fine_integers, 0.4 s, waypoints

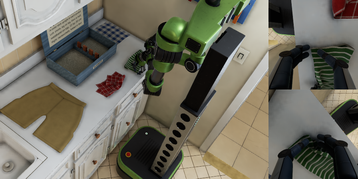R 419 -326 27, -3 -4 -100, -80 60 0, 22, tips 0 -20 146, 12 19 147, -12 19 147. L 384 -134 27, 3 0 -100, 100 0 3, 20, tips 0 20 146, 12 -17 146, -12 -18 146. Base. Camera -259 1169 1539, 28 -58 -77, -79 -59 15
41921,-32597,2679,13865,-27705,358,2174,0,-2024,14569,1151,1854,14660,-1152,1866,14690,38408,-13376,2734,22053,22059,373,2050,0,1972,14561,1152,-1747,14630,-1151,-1829,14647,0,0,0

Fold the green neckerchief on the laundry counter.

39960,-32465,3984,13805,-27736,353,2735,0,-2382,14568,1152,2262,14658,-1152,2211,14688,36419,-13361,4189,22056,22060,364,2766,0,2377,14564,1151,-2235,14629,-1152,-2290,14649,0,0,0
